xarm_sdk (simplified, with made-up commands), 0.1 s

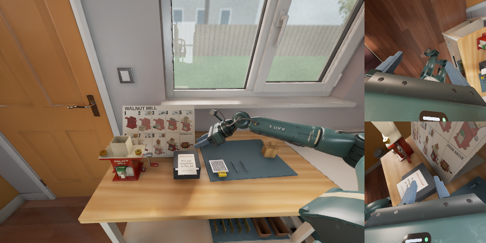R 502 -263 142, 41 64 -65, 77 -63 -13, 44. L 268 469 426, 0 0 -100, 50 -87 0, 110. Base. Head -21 29. Camera 114 -33 497, 82 -32 -48, -36 -93 0
right.set_servo_cartesian([502.4, -263.0, 141.9, -168.6, -48.5, 42.0])
right.set_gripper_position(336)
left.set_servo_cartesian([267.8, 469.0, 426.4, 179.9, -0.1, 29.9])
left.set_gripper_position(850)
base.move(0.0, 0.0, 0.0)
head.move(-21.2, 28.5)

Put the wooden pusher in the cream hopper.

right.set_servo_cartesian([489.0, -327.4, 145.5, -168.8, -43.6, 34.7])
left.set_servo_cartesian([267.6, 469.1, 426.3, 179.9, -0.1, 29.9])
base.move(0.0, 0.1, 0.0)
